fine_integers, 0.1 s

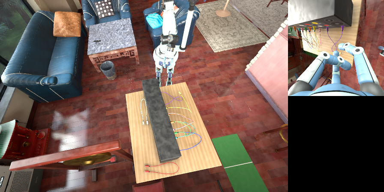R 442 35 317, 58 -14 -80, -78 19 -59, 23, tips 0 28 102, 13 8 147, -13 8 147. Base. Camera 1317 55 1254, -49 -16 -86, -17 98 -9
44153,3465,31689,-16484,20946,-6928,2346,0,2842,10203,1299,816,14691,-1338,768,14677,0,0,0

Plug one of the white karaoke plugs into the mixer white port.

44168,3479,31667,-16485,20941,-6914,2303,0,2831,10209,1268,812,14706,-1354,766,14674,797,-3583,312
